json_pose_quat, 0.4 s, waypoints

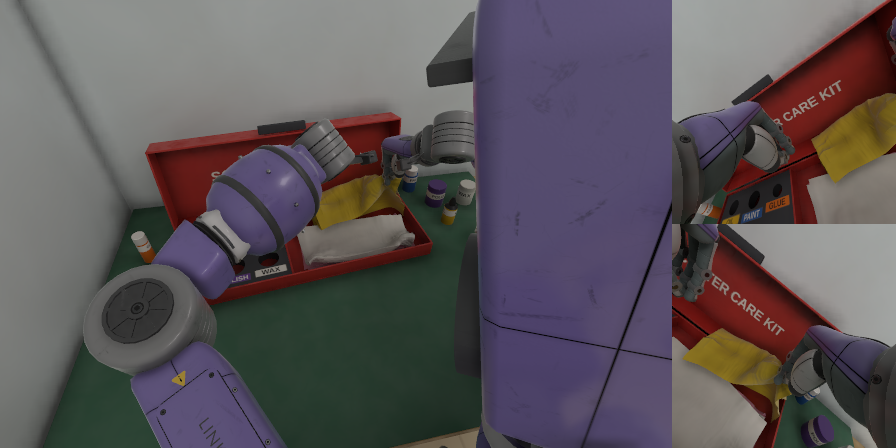R 570 -268 125, 21 -6 -98, 95 -24 22, 0, tips 11 51 118, 20 40 121, 2 59 125, -13 47 122. L 637 -93 140, 22 -5 -97, -94 23 -23, 0, tips 11 -45 122, 24 -49 125, 3 -55 126, -12 -51 121. Base. Camera 162 196 550, 58 -45 -68, -61 -79 0
{"right": {"position": [0.570, -0.268, 0.125], "rotation": [0.088, 0.785, 0.610, 0.066], "gripper": 0.000, "thumb": [0.011, 0.051, 0.118], "index": [0.020, 0.040, 0.121], "middle": [0.002, 0.059, 0.125], "ring": [-0.013, 0.047, 0.122]}, "left": {"position": [0.637, -0.093, 0.140], "rotation": [0.072, -0.613, 0.782, -0.091], "gripper": 0.000, "thumb": [0.011, -0.045, 0.122], "index": [0.024, -0.049, 0.125], "middle": [0.003, -0.055, 0.126], "ring": [-0.012, -0.051, 0.121]}, "base": [0.000, 0.000, 0.000]}

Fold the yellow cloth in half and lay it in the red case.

{"right": {"position": [0.571, -0.267, 0.130], "thumb": [0.020, 0.075, 0.103], "index": [0.018, 0.023, 0.111], "middle": [0.004, 0.046, 0.118], "ring": [-0.012, 0.048, 0.121]}, "left": {"position": [0.637, -0.088, 0.142], "rotation": [0.063, -0.610, 0.784, -0.092], "gripper": 0.012, "thumb": [0.013, -0.029, 0.124], "index": [0.024, -0.062, 0.127], "middle": [0.004, -0.067, 0.127], "ring": [-0.013, -0.063, 0.123]}}
